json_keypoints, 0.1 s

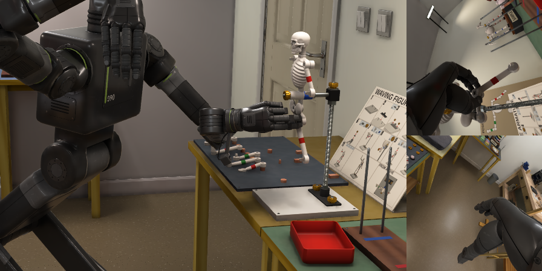R 406 -459 428, 0 1 -100, 50 -86 0, 96, tips 15 -12 123, 21 106 124, 4 106 125, -13 107 122, -28 104 102. L 559 102 230, 78 63 2, -60 75 -29, 13, tips 15 -32 124, 23 -60 124, 6 -60 124, -10 -43 56, -22 -42 51. Base. Camera 1025 -1500 617, -40 88 -25, 91 42 3
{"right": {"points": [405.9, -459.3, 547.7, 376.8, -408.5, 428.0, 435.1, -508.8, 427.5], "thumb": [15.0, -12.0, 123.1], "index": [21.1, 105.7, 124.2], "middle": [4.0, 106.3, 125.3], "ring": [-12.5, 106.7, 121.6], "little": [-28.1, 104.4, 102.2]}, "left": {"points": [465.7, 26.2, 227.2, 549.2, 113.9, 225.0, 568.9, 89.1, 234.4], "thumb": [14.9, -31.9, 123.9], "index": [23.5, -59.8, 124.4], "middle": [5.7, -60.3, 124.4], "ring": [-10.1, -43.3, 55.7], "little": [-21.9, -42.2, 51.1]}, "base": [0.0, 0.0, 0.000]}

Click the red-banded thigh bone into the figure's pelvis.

{"right": {"points": [404.9, -459.1, 548.0, 375.8, -408.6, 428.2, 434.1, -508.8, 427.9]}, "left": {"points": [470.3, 31.3, 228.1, 557.5, 114.4, 227.8, 569.5, 99.4, 233.5], "thumb": [15.9, -44.4, 120.4], "index": [22.3, -55.3, 122.9], "middle": [5.6, -55.7, 122.8], "ring": [-10.2, -43.6, 55.5], "little": [-21.2, -41.4, 52.0]}}
